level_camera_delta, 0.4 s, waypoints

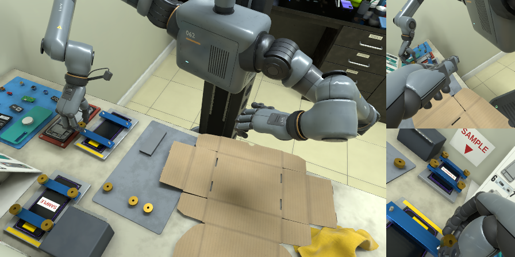R -333 625 518, 0 100 0, -38 0 -92, 17, tips 17 29 123, 25 62 125, 6 63 124, -13 42 57. L 210 512 413, 2 97 23, 88 9 -47, 0, tips 67 -95 79, 27 -81 105, 6 -85 111, -16 -79 106. Camera 1516, 4 77 64, 100 -5 0

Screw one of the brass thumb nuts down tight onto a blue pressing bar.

R500508499500500500486t504525491i499486496m500488495r500499501 L501501499500500500500t499500500i500500500m500500499r500501500
